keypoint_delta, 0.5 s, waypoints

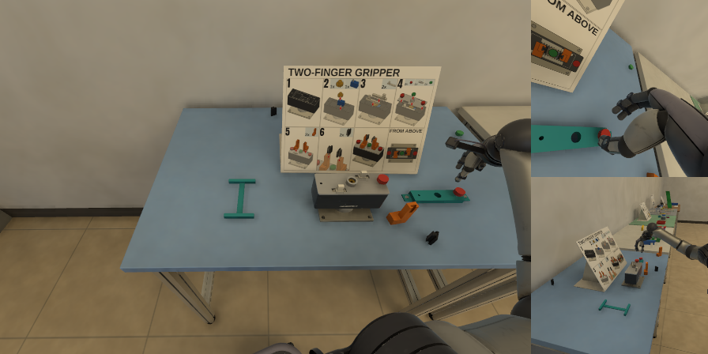R 495 437 399, 0 100 0, 61 0 79, 36, tips 13 15 104, 20 63 105, 5 64 105, -9 33 56. Base. Head -20 49. Camera 539, 0 75 66, 100 0 0

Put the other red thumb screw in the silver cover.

R541552494506501492496501510t500500500i500500500m500500500r500500500 B500500500
